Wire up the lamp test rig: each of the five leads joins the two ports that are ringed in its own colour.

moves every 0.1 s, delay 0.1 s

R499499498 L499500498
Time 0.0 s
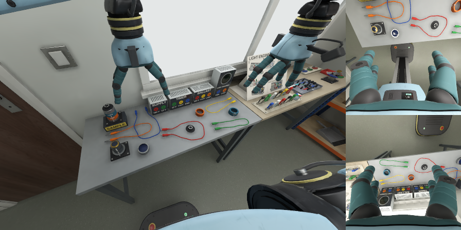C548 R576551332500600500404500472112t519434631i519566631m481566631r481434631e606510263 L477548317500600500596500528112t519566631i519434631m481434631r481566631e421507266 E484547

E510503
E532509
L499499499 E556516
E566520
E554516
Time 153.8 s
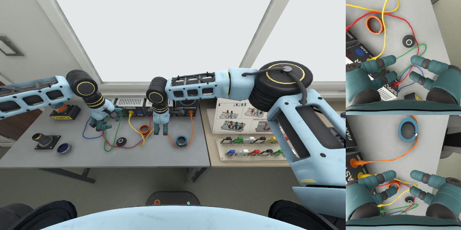C552 R487616323500600500494500400023t519480609i519519609m481520609r481480609e559543303 L429611324501600500445500416023t519520609i519480609m481480609r481519609e379542267 E500552

hold
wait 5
R502499499 L502499499
hold
hold
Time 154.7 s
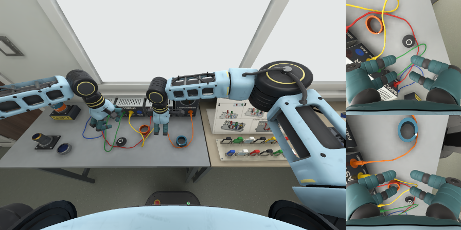C552 R487616323500600500494500400023t519480609i519519609m481520609r481480609e559543303 L429610324501600500445500416023t519520609i519480609m481480609r481519609e380541267 E500552

hold
R501500499
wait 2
B500504500
B500511500
B500520500
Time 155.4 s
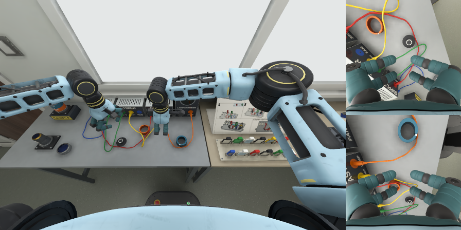C552 R487616323500600500494500400023t519480609i519519609m481520609r481480609e558543303 L429610324500600500445500416023t519520609i519480609m481480609r481519609e378541267 E500552

B500528500
B500536500
B501543500
B501550500
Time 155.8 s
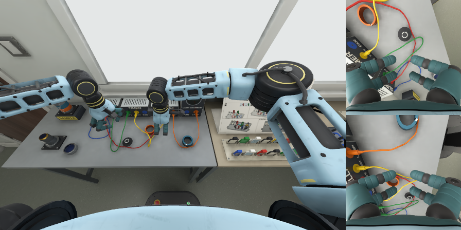C552 R487616323500600500494500400023t519480609i519519609m481520609r481480609e556544304 L429610324500600500445500416023t519520609i519480609m481480609r481519609e377541267 E500552

B501555500
B500559500
B500562500
L500499499 B500565500
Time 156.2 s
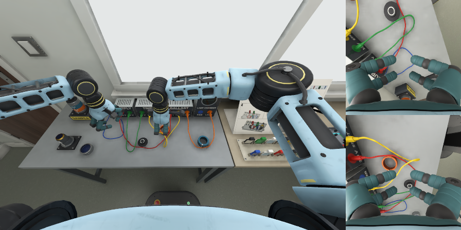C552 R487617322500600500494500400023t519480609i519519609m481520609r481480609e556543303 L429610324501600500445500416023t519520609i519480609m481480609r481519609e376541267 E500552

B501566500
B501566501
B501565501
B500564500
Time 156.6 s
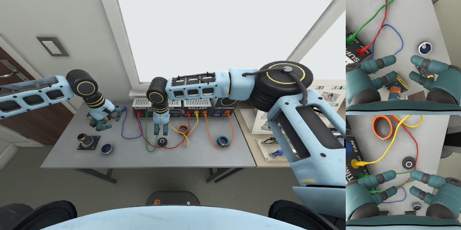C552 R487617323500600500494500400023t519480609i519519609m481520609r481480609e556544303 L429610324501600500445500416023t519520609i519480609m481480609r481519609e376541267 E500552

B500561500
B500556500
B501551500
B501545500
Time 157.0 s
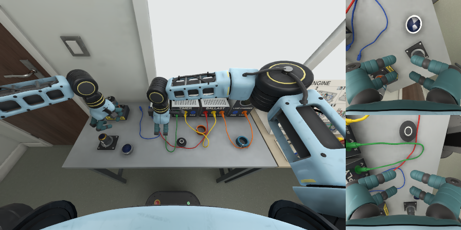C552 R488616323500600500494500400023t519480609i519519609m481520609r481480609e558543304 L430610324501600500445500416023t519520609i519480609m481480609r481519609e378541267 E500552

B501538500
B500530500
B500523500
B500515500
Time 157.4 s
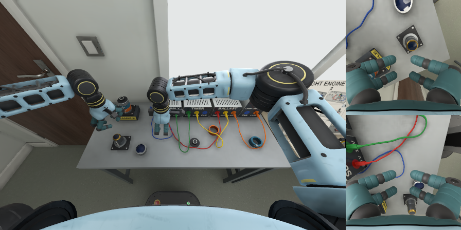C552 R488617322500600500494500400023t519480609i519519609m481520609r481480609e560543303 L430611324501600500445500416023t519520609i519480609m481480609r481519609e380541267 E500552

hold
hold
hold
hold
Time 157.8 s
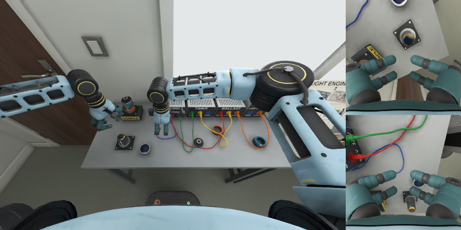C552 R488616323500600500494500400023t519480609i519519609m481520609r481480609e560543303 L430610324501600500445500416023t519520609i519480609m481480609r481519609e380541267 E500552

hold
hold
hold
hold
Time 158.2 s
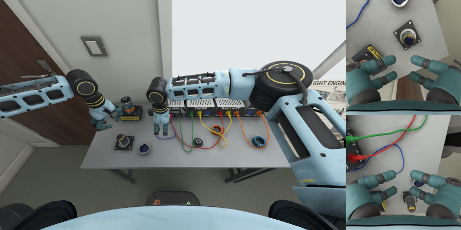C552 R487616323500600500494500400023t519480609i519519609m481520609r481480609e559543303 L429610324501600500445500416023t519520609i519480609m481480609r481519609e380541267 E500552

hold
hold
R500514499
R499530499500499500500
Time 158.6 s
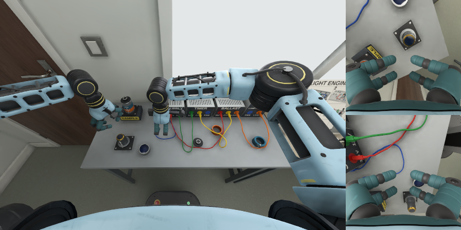C552 R487617323500600500494500400023t519480609i519519609m481520609r481480609e559544303 L429610324501600500445500416023t519520609i519480609m481480609r481519609e379541267 E500552

R498551499
R497563500e486533500
R497565499500499501500e484534499
R498560498501499501500
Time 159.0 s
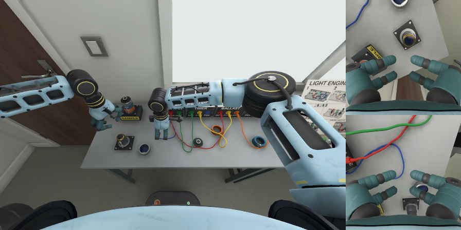C552 R486634323501600499495499400023t519480609i519519609m481520609r481480609e555554304 L429610324501600500445500416023t519520609i519480609m481480609r481519609e380541267 E500552

R500549498
R501538499
R501523499
hold
